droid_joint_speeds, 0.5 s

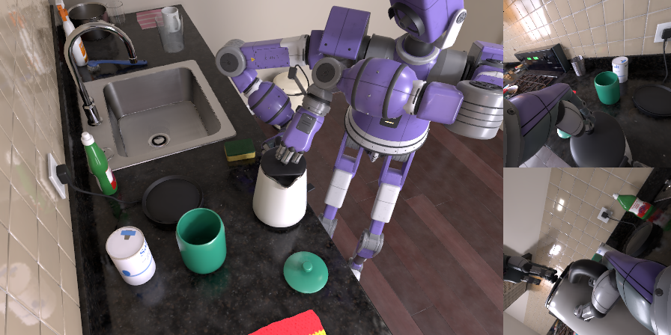R joints 72 79 -133 136 -83 -95 -141, 318 -249 144, 79 59 16, 59 -81 6, 13, tips 15 12 124, 21 39 67, 5 40 64, -9 37 60. L joints 128 -8 -92 96 -108 81 -67, 383 -230 239, -4 -25 -97, -100 1 4, 0, tips 17 -44 123, 24 -51 126, 5 -44 121, -10 -40 62. Torso joints 490. Camera 986 -66 888, -62 -25 -74, -38 92 0

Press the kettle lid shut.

[-0.17, 0.04, 0.18, 0.04, -0.09, -0.01, -0.02, 0.86, 0.000, 0.000, 0.000, -0.003, 0.003, -0.004, 0.001, -0.001, 0.001, -0.003, 0.002, -0.002, 0.16, 0.35, 0.14, 0.28, 0.16, 0.14, -0.14, 0.57, -0.003, 0.067, 0.010, 0.002, -0.058, 0.005, 0.001, -0.056, 0.006, 0.000, 0.000, 0.007, 0.001]
